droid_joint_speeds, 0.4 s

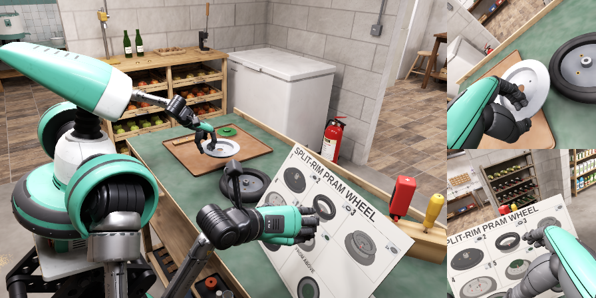R joints -15 36 77 139 79 -77 61, 376 -433 1058, 64 52 -56, 68 -73 9, 96, tips 15 -12 123, 21 106 124, 4 106 125, -13 107 122, -28 104 102. L joints 109 51 -89 125 61 -84 77, 498 108 932, 0 0 -100, -100 -2 0, 18, tips 15 -32 124, 24 -65 125, 8 -65 125, -10 -43 56, -22 -42 51. Torso joints 172. Base. Camera -52 -812 1523, 50 72 -48, 82 -57 0

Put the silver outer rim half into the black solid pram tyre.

[0.00, 0.00, 0.00, 0.00, 0.00, 0.00, 0.00, 0.00, 0.000, 0.000, 0.000, 0.000, 0.000, 0.000, 0.000, 0.000, 0.000, 0.000, 0.000, 0.000, 0.000, 0.000, 0.000, 0.00, -0.13, -0.01, -0.20, 0.17, 0.43, -0.66, 0.97, 0.000, 0.000, 0.000, 0.000, 0.000, 0.000, 0.000, 0.000, 0.000, 0.000, 0.000, 0.000, 0.000, 0.000, 0.000, 0.001, 0.000, 0.000, 0.000]
